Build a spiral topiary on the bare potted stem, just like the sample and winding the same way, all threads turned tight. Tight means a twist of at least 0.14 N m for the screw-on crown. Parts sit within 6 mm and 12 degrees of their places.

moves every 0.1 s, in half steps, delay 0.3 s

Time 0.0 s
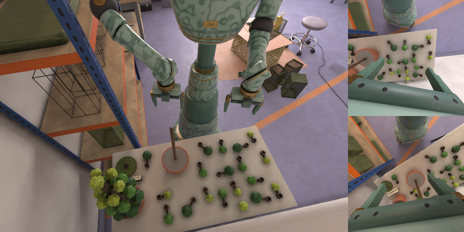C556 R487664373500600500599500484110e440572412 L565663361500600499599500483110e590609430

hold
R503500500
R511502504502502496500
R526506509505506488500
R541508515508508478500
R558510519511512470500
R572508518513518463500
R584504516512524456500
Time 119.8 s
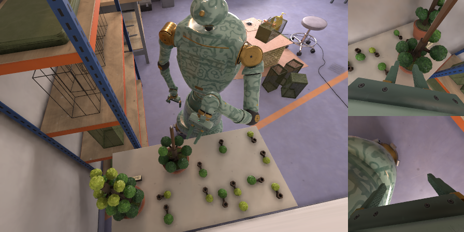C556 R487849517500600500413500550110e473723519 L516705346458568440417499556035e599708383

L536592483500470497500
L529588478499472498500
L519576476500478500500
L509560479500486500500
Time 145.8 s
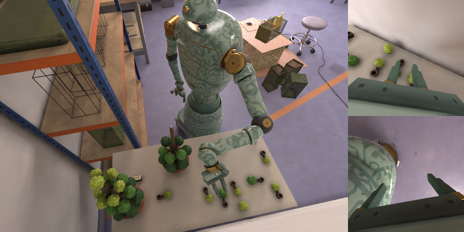C556 R502849537500600500436500577110e489723544 L548732288536568436412501452031e591685355

hold
hold
hold
hold
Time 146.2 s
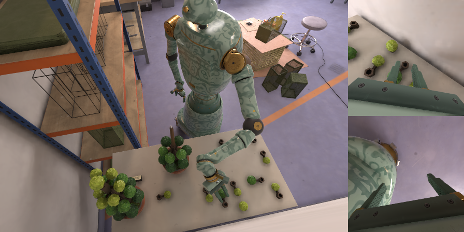C556 R502849537500600500436500577110e489723544 L551739285543568441419501442031e587687356

L498500501
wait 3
L510518484500500500504
L520538470
L520548470
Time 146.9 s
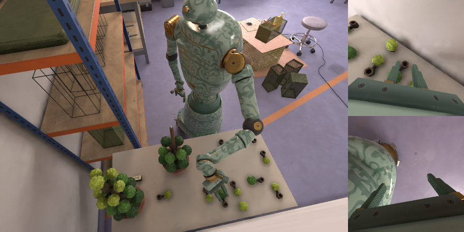C556 R502849537500600500436500577110e489723544 L550739285543568441419500442031e587687356

L516546476501500502500
L510538484
L505528493
L502516499
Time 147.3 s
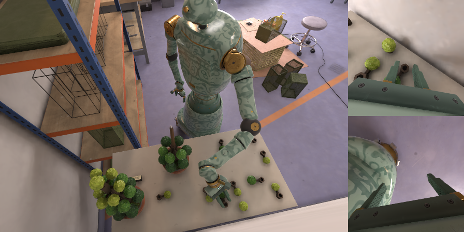C556 R502849537500600500436500577110e489723544 L554747280543568441419501442035e585689356

hold
hold
hold
L501498502500500500483
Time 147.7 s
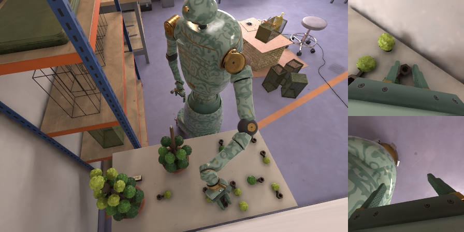C556 R502849537500600500436500577110e489723544 L555752278543569441419501442035e582690357

hold
hold
hold
L500484500500500500492
L500454500
